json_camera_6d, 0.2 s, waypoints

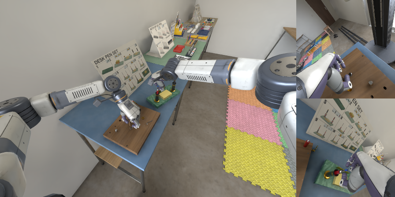R 60 -65 711, 14 59 79, -53 -64 56, 10, tips 18 29 107, 17 65 108, 6 43 72, -10 41 63, -22 40 57. L -87 132 600, -4 76 65, -84 -38 40, 13, tips 18 -27 106, 18 -66 108, 7 -44 74, -10 -40 66, -21 -39 59. Head 12 44. Camera 1348, 0 -72 -69
{"right": {"position": [0.060, -0.065, 0.711], "rotation": [-0.839, 0.495, -0.226, -0.528, -0.636, 0.564], "gripper": 0.010, "thumb": [0.018, 0.029, 0.107], "index": [0.017, 0.065, 0.108], "middle": [0.006, 0.043, 0.072], "ring": [-0.010, 0.041, 0.063], "little": [-0.022, 0.040, 0.057]}, "left": {"position": [-0.087, 0.132, 0.600], "rotation": [-0.546, 0.526, -0.652, -0.837, -0.378, 0.395], "gripper": 0.013, "thumb": [0.018, -0.027, 0.106], "index": [0.018, -0.066, 0.108], "middle": [0.007, -0.044, 0.074], "ring": [-0.010, -0.040, 0.066], "little": [-0.021, -0.039, 0.059]}, "head": [0.206, 0.763]}

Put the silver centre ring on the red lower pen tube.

{"right": {"position": [0.060, -0.065, 0.711], "rotation": [-0.839, 0.495, -0.226, -0.527, -0.636, 0.564], "gripper": 0.010, "thumb": [0.018, 0.029, 0.107], "index": [0.018, 0.066, 0.108], "middle": [0.006, 0.043, 0.074], "ring": [-0.010, 0.041, 0.065], "little": [-0.022, 0.040, 0.057]}, "left": {"position": [-0.087, 0.132, 0.600], "rotation": [-0.546, 0.526, -0.652, -0.837, -0.378, 0.395], "gripper": 0.013, "thumb": [0.018, -0.027, 0.106], "index": [0.018, -0.067, 0.108], "middle": [0.007, -0.043, 0.073], "ring": [-0.010, -0.041, 0.065], "little": [-0.021, -0.039, 0.059]}, "head": [0.205, 0.763]}
